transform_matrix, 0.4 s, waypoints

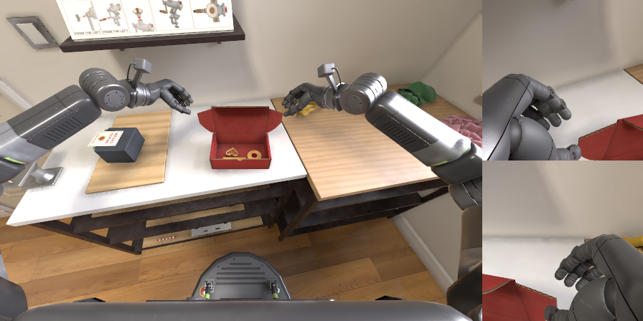R 585 -158 186, 14 61 -78, 99 -9 10, 32, tips 15 23 124, 21 71 125, 4 70 126, -12 71 122, -27 73 109. L 581 174 200, 13 -61 -78, -99 -7 -12, 31, tips 15 -24 125, 21 -70 126, 4 -70 125, -13 -70 121, -27 -73 109. Base. Camera 105 0 536, 60 0 -80, -1 -100 0
right matrix: 0.004 0.991 0.136 0.585 0.787 -0.087 0.610 -0.158 0.616 0.104 -0.780 0.186; gripper: 0.032; thumb: 0.015 0.023 0.124; index: 0.021 0.071 0.125; middle: 0.004 0.070 0.126; ring: -0.012 0.071 0.122; little: -0.027 0.073 0.109
left matrix: -0.019 -0.991 0.131 0.581 -0.792 -0.065 -0.607 0.174 0.610 -0.115 -0.784 0.200; gripper: 0.031; thumb: 0.015 -0.024 0.125; index: 0.021 -0.070 0.126; middle: 0.004 -0.070 0.125; ring: -0.013 -0.070 0.121; little: -0.027 -0.073 0.109
base: 0.000 0.000 0.000

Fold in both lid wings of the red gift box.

right matrix: 0.004 0.991 0.135 0.585 0.787 -0.087 0.610 -0.158 0.616 0.104 -0.781 0.186; ring: -0.013 0.070 0.122
left matrix: 0.004 -0.990 0.140 0.583 -0.785 -0.090 -0.612 0.161 0.619 -0.108 -0.778 0.186; thumb: 0.015 -0.024 0.124; ring: -0.013 -0.070 0.122; little: -0.027 -0.072 0.109
